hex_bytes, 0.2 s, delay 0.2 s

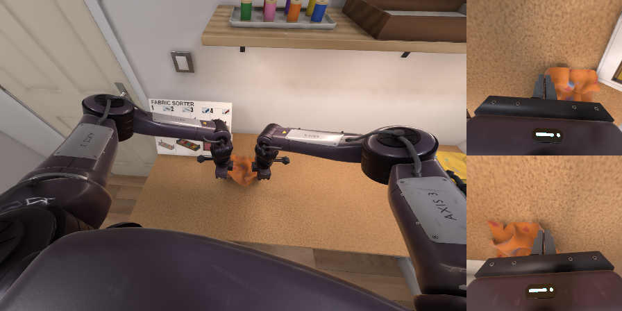R 125 662 354, 0 100 2, 7 2 -100, 2. L -46 662 360, 0 100 2, 8 -2 100, 2. Base. Camera 729, 0 81 59, 100 0 0

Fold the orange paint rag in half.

8838DC69080D8038B1FFF7E175E696800800800FEB800800800
